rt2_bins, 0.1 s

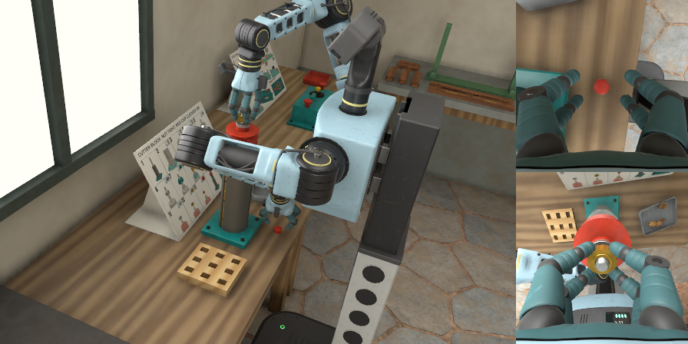R 338 -15 399, 0 1 -100, -8 -100 -1, 16, tips 19 -16 131, 19 16 130, -19 16 130, -19 -14 130. L 206 -74 53, 4 -42 -91, -99 -10 0, 52, tips 19 35 131, 19 -34 131, -19 -34 131, -19 33 131. Base. Camera -81 1073 954, 26 -80 -53, -92 -37 11

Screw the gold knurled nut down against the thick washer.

0 128 128 128 128 128 134 221 128 125 129 128 132 129 128 132 129 128 124 129 128 128 128 128 128 128 136 128 128 128 128 128 128 128 128 128 128 128 128 128 128 128
